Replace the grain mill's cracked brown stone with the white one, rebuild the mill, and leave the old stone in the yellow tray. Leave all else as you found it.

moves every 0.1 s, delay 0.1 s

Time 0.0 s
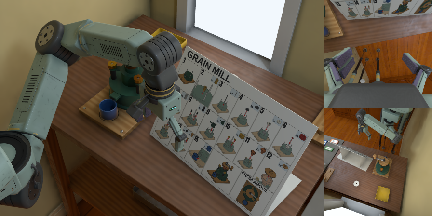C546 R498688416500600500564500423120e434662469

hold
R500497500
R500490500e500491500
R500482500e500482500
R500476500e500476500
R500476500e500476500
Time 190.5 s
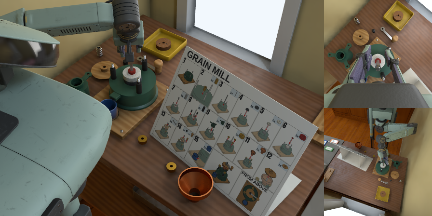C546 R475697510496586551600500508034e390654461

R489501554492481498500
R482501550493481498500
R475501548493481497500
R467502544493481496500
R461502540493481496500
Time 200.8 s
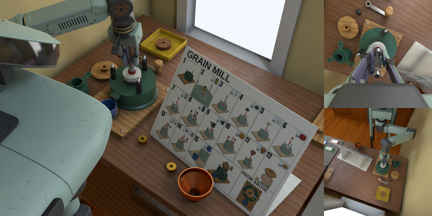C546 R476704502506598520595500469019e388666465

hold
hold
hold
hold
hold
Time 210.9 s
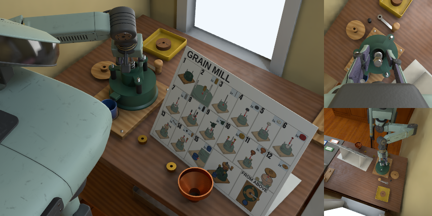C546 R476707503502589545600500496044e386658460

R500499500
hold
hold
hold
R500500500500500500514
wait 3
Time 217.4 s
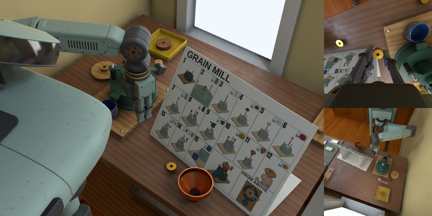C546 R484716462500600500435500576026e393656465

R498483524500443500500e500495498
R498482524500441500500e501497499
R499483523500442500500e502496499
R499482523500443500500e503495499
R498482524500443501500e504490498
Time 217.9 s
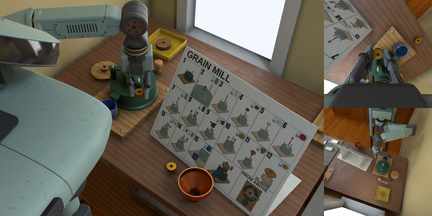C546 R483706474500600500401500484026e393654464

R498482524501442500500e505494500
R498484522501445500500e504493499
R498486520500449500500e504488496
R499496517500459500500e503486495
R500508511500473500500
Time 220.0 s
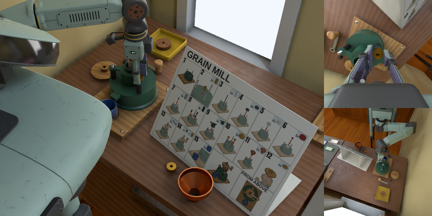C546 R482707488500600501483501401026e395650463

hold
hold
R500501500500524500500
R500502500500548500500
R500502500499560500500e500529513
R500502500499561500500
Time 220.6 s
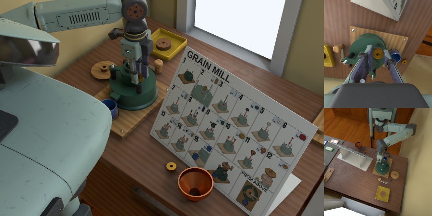C546 R482707488500600500444500417026e395653465

R500502500500562500500
R500502500500562500500e501513505
R500502500500563500500e501505502
R500502500500562500500e501505502
R500502500500561500500e501502501
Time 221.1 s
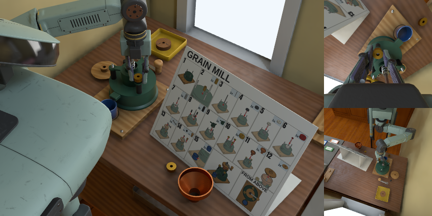C546 R482707488500600500401500510026e395662468

R500502500500562500500e502501501
R500502499500562500500e500497499
R500502499500562500500
R500502499500562500500e499499499
R500502499500562500500
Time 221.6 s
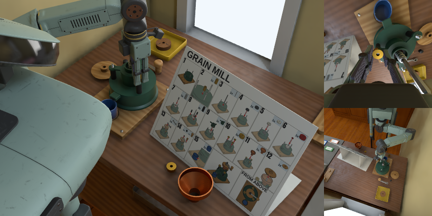C546 R482707489500600500462500592026e395663469

R500502499500562500500e500495498
R500502499500562500500
R500502499500562500500e500497499
R500502499500563500500e501502501
R500502499500562500500e501496499
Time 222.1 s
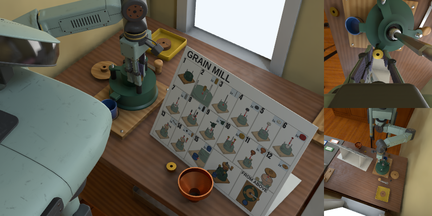C546 R482707488500600500564500577026e395663469

R500502499500562500500e500501500
R500502499500561500500e500501500
R500502499500563500500e500501500
R500502499500562500500e499498499
R500502500500562500500e498499499
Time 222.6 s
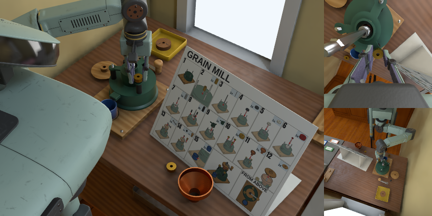C546 R482707488500600500598500479026e395663469

R500502500500561500500
R500502500500559500500
R500502500500538500500
hold
hold
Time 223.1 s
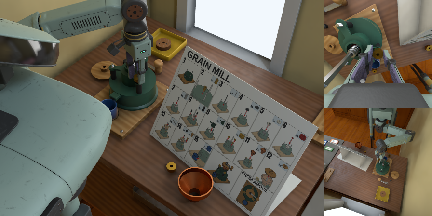C546 R482707488500600500548500412026e396667470

hold
R500500500
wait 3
R500501500500475500510
R500502500500451500500
R500502500500437500500
R500500500500436500500
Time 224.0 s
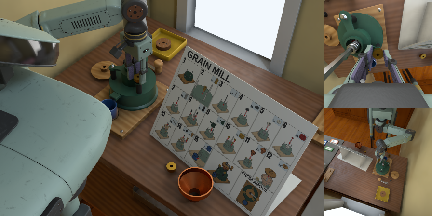C546 R482707488500600500573500431031e395664469

R499500500500436500500e498474489
R500500500500436500500
R500500500500437500500e499489495
R500500501500436500500e499499499
R500500500500437499500e499503500
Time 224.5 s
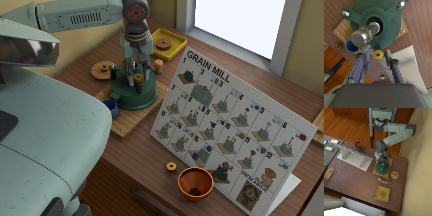C546 R482708488499600500593501536036e395654465

R500500500500437500500e499503501
R500500500500436500500e500501500
R500501500500436500500e500500500
R500501500500437500500e500498499
R500500500500437500500e500502501
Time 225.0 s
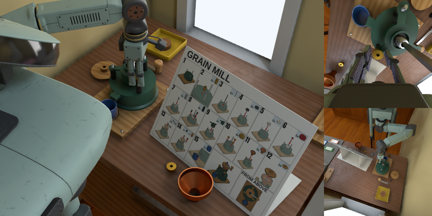C546 R482708488500600500508500600036e395655465

R500500500500437501500e502498500
R500500500500437500500e501502501
R500500500500437500500e500498499
R500500500500436500500e499501500
R500500500500436501500e501497499
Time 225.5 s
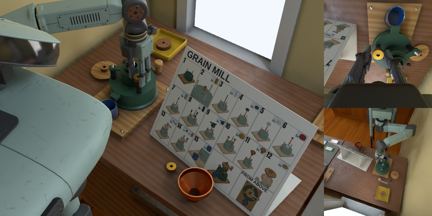C546 R482708488500600500414500551036e395654465

R500500500500436500500e499501500
R500501500500436500500e500502501
R500501500500436500500e500501501
R500501500500437501500e501503502
R500500500500444500481e500503501
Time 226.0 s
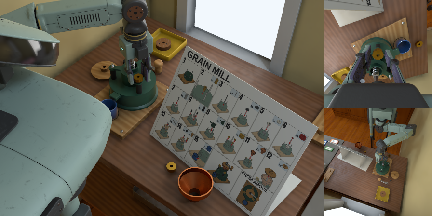C546 R482708488500600500417500445036e395654465

R500500500500487500500
R500500500500532500500
R500500500500557500500
R500500500500564500500e502525510
R500500500500565500500e501513505
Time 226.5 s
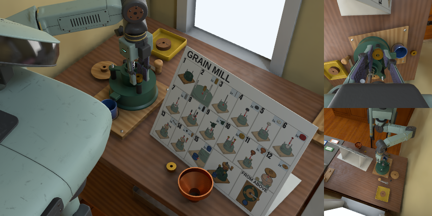C546 R482708488500600500418500442026e395660467

R500500500500564500500e502506503
R500500500500564500500e500497499
R500500500500563500500e499501500
R500500500500563500500e500497499
R500500500499564500500e501501501
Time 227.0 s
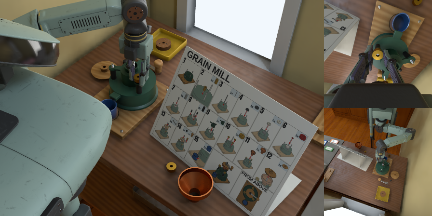C546 R482708489500600500413500549025e395663469

R500500499499563500500e499501500
R500500499500564500500e500501500
R500500499500564500500e501499500
R500500499499563500500e500499500
R500500499499563500500e500499500
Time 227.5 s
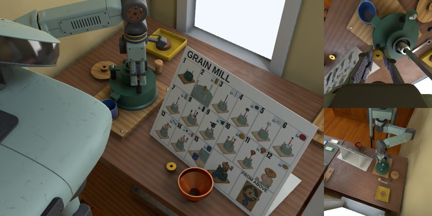C546 R482708489500600500507500600025e395663469

R500500499500564500500e499499499
R500500499500564500500e500504501
R500500500499564500500e500500500
R500500500500564500500e501502501
R499500500500563500500e500497499
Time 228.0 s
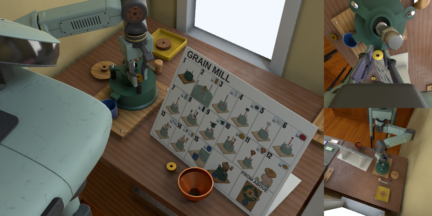C546 R482708488500600500593500537025e395664469

R499500500500564500500
R500500500500563500500e499498499
R500500500500564500500e501502501
R500500500500560500500
R500500500500540500500
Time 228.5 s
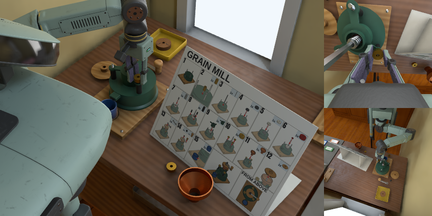C546 R482708488500600500575500434025e395664469

hold
R500500500500503500500
hold
hold
R500500500500475500510
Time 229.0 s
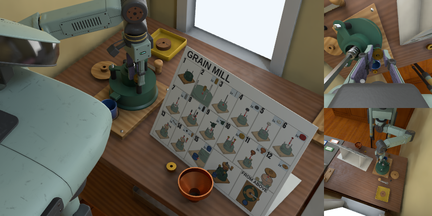C546 R482708488500600500547500412025e395667470

R500500500500450500500e498481493
R500500500500437500500
R499500501500437500500
R500500500500437500500
R500500500500436500500e500484493
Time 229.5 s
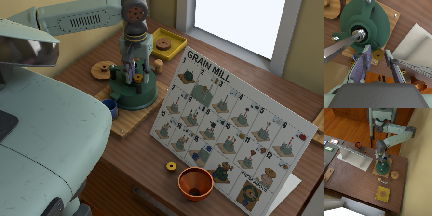C546 R482708489500600500598500481036e395659467

R500499500500437500500e500490496
R499500501500437500500e500501500
R500500500500436500500e500498499
R500500500500436500500e500502501
R500499500500436500500e500498499
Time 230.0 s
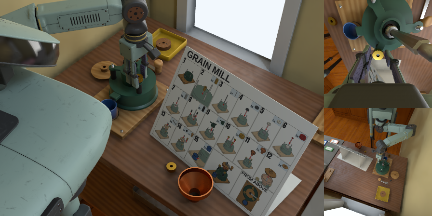C546 R482708489500600500559500580035e395655465

R500500500500437500500e500503501
R500500500500437500500e500498499
R501500500500437500500e500501501
R500500500500438500500e500500500
R500500500500436500500e501502501
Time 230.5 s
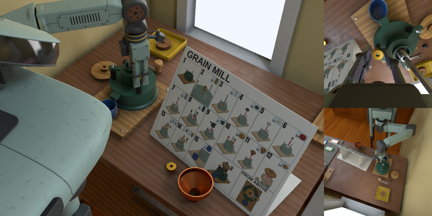C546 R482708488500600500454500589035e395654465

R500500500500437501500e500499500
R500500500500437500500e500498499
R500500500500437500500e500502501
R500500500500437500500e500499499
R500500500500436500500e501501501
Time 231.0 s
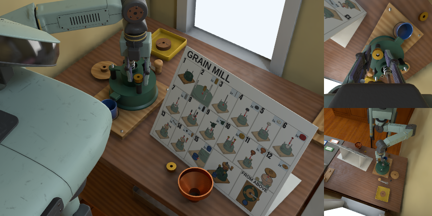C546 R482708488500600500400500498035e394655465

R500500500500436501500e500497499
R500499499500437500500e500502501
R500500500500444500482e500499499
R500500500500486500500
R500500500500532500500
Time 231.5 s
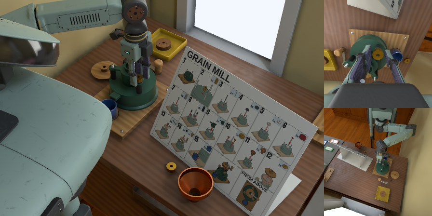C546 R482708489500600500450500413032e394654465

R500500500500557500500
R500500500500563500500e502526511
R500500500500564500500e502519508
R500500500500563500500e501507503
R500500500500565500500e500499500
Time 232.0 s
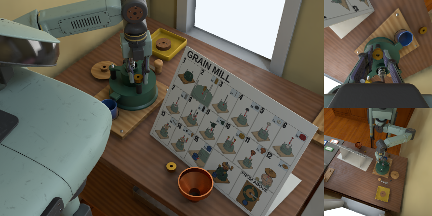C546 R482708488500600500400500495026e395663469

R500500500500564500500e500498499
R500500500500564500500e500504501
R500500500500563500500e500500500
R500500500500564500500e501501501
R500500500500563500500e500497499
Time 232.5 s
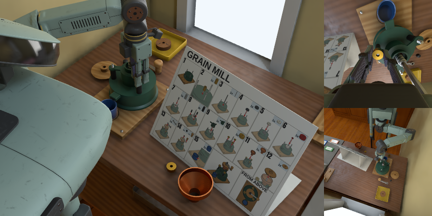C546 R482708489500600500452500588026e395664469

R500500500500563500500e500501500
R500500500500563500500e501496499
R500500500500564500500
R500500500500564500500e500500500
R500500500500564500500e502501501
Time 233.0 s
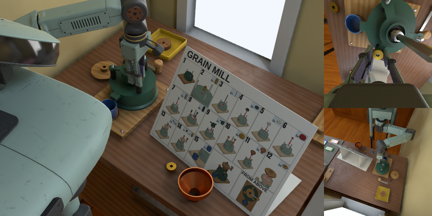C546 R482708489500600500558500581026e395664469

R500500500500564500500e500494498
R500500500500563500500e500501500
R500500500500563500500e500500500
R500500500500564500500e500502501
R500500500500563500500e500497499
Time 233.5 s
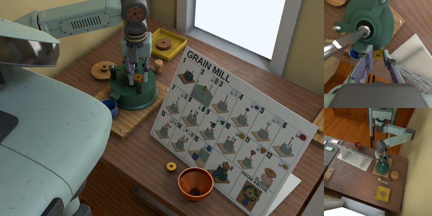C546 R482708488500600500598500482026e395664469

R500500500500563500500e500500500
R500500500500560500500
R500500500500538500500
R500500500500516500500
hold
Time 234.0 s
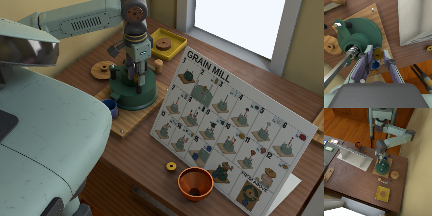C546 R482708488500600500548500412026e395666470

hold
R500500500500475500510
R500500500500450500500e497480492
R500500500500438500500
R499499501500437500500
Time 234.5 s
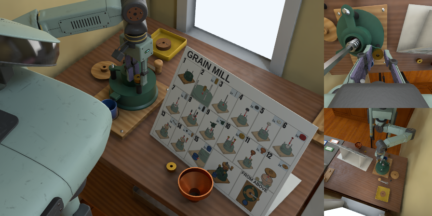C546 R482708488500600500580500440034e395663468

R500500500500435500500
R500500500500437500500e500488495
R500500500500437500500e500494497
R500500501500437500500e499503501
R500499500500436500500e500498499
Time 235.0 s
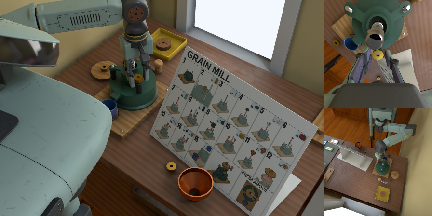C546 R482708489500600500589500546036e395654465

R500499500500436500500e499500500
R500500500500437500500e499501500
R500500500500437500500e500502501
R500500500500437500500e501504502
R500500500500437500500e500498499
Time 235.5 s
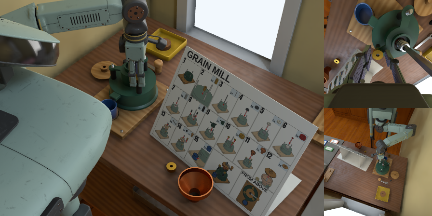C546 R482708489500600500498500600036e395654465

R500500500500436500500e500501500
R500500500500436500500e500498499
R500500500500437500500e500503501
R500500500500436501500e500496499
R500500500500437500500e499501500
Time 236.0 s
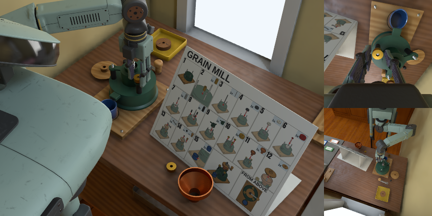C546 R482708489500600500409500540036e395655465

R500500500500437500500e500500500
R500500500500436500500e500503501
R500499500500436501500e501497499
R500500499500436500500e499499499
R500500500500444500481
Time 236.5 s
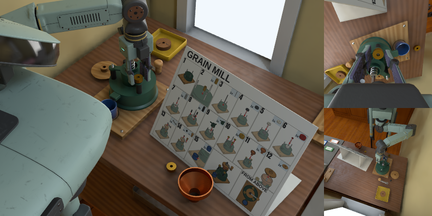C546 R482708489500600500423500436036e395654465

R500500500500486500500e500503502
R500500500500533500500
R500501500500558500500
R500501500500563500500
R500501500500564500500
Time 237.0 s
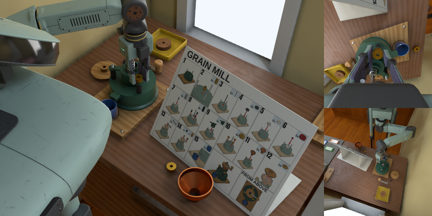C546 R482708489500600500412500452026e395658467

R500501500500565500500e501510504
R500501500500564500500
R500501500500564500500e500498499
R500501500500564500500
R500501500500564500500e499496498
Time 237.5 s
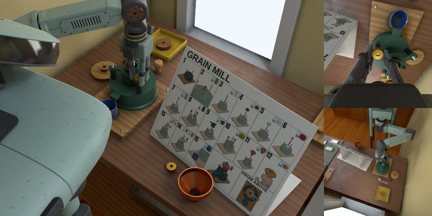C546 R482708489500600500419500559026e395664469

R500501500500563500500
R500501500500564500500e499495498
R500501500500565500500
R499501500500563500500e499499499
R499501500500564500500e500501500
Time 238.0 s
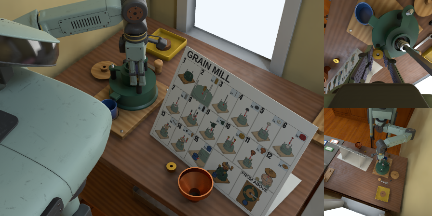C546 R482708489500600500518500598026e395663469

R499501500500564500500e500498499
R499501500500564500500e500501500
R499501500500563500500e501503501
R499501500500563500500e502501501
R500501500500563500500e501501501
